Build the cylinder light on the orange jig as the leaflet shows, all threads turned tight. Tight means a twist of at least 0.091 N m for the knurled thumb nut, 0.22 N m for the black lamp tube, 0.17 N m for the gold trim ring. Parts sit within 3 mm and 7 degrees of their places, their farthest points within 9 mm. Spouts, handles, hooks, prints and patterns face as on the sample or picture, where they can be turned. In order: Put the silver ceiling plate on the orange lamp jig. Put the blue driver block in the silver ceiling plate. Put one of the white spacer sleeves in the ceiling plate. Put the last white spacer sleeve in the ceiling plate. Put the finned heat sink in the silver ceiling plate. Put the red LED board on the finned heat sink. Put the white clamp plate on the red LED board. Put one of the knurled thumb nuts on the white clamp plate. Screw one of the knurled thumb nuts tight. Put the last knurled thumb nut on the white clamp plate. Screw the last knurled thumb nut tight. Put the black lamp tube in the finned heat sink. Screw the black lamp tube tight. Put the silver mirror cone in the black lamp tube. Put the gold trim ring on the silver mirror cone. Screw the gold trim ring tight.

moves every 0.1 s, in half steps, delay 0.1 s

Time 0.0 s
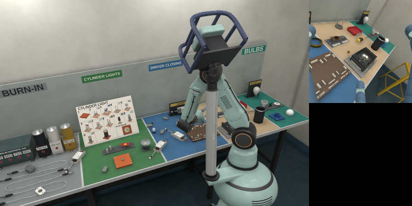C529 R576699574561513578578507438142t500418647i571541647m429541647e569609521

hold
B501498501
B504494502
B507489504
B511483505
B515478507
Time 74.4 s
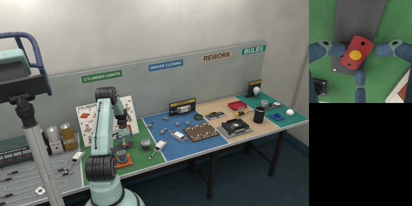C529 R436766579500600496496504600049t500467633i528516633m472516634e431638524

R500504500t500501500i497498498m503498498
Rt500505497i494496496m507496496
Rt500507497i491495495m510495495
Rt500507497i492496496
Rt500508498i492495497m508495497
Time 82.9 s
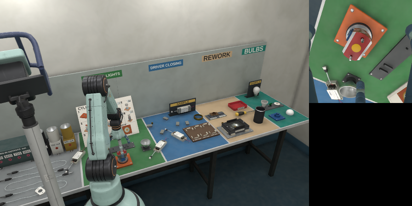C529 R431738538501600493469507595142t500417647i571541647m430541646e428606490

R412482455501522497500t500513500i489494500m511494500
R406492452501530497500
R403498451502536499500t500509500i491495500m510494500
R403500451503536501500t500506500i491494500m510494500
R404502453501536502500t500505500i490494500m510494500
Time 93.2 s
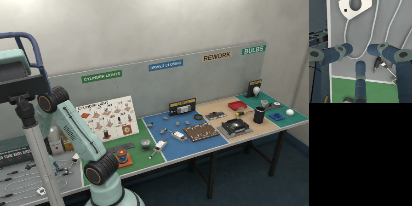C529 R342746495499600500498500600029t500476646i519511645m481511645e390610477

R523490510i502501501
hold
hold
R500500500500500500500t500497501i503502501m498502501
Rt500486504i515508505m486509504
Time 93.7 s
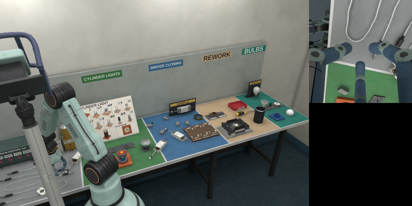C529 R347744498500600499492501600033t500476647i521512646m479512647e393609477

Rt500464505i530517505m470518504
Rt500456502i541524500m462522502
Rt500462497m467519497
Rt500476495i523513495m477513495
Rt500487496i513507496m486508495
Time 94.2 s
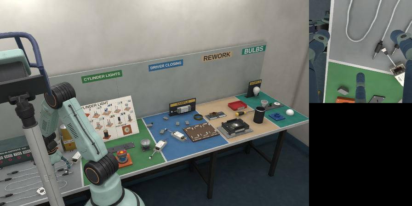C529 R347744498499600499492501600126t500428650i562536650m440535650e393609477

Rt500493498i507504498
Rm496502499
Rt500497500
Rt500498500
R491500496t500513500i490494500m511494500
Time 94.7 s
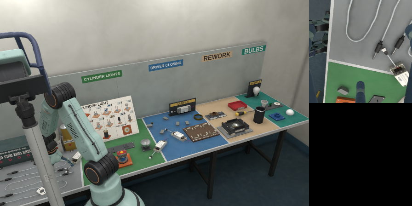C529 R347744498499600499492501600142t500417647i571541647m429541647e393609477

R473500487500504500500t500513500
R450504476500510500500i491495499
R432508468500514500500t500507499i492495499m508495499
R420514462500518500500t500506500i491495500m509494500
R416522460500520500500t500506500i490494500m510494500
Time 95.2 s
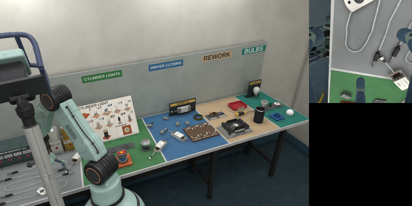C529 R335745492500600500500500600118t500432647i558533647m442533647e384613475

R423532463500518500500t500506500i489494500m510494500
R438540471501516502500t500507500i490494500m510494500
R461540482501514502500t500507500i490494500m510494500
R479536490500510500500t500508500i490494498m510494498
R491524496t500508499i490494494m510494494
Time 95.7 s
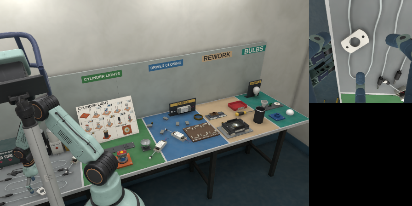C529 R319755484501600500516500599088t500442647i543524647m457524647e370623474

R497510499501502502500t500509500i490495491m510495491
R500502500t500509500i495497494m506497494
Rt500512495i497498496m503499496
Rt500512491
Rt500505497i497498498m503498498
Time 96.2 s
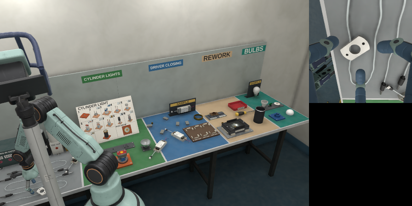C529 R318757484500600500517499598059t500460642i531518638m469518638e369624474

Rt500503502i493497497m506496497
R506508499500492500500t500501498i500501500m500500499
R513522498498478501500t500503498i499499500m501499500
R513534498498476501500t500501496i504502501m497502501
R506540499t500500498
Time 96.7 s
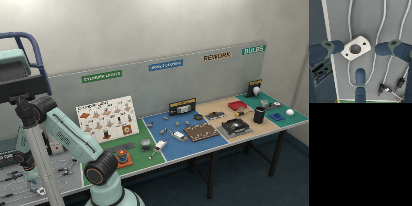C529 R320760484500600500507500600053t500464640i529517637m471517636e368625475

R502540499t500500498
R500534500t500500498
R500526500t500504495i497498496m503498496
R500516500t500504497i497498499m502499499
R500510500t500505498i494497498m506497498
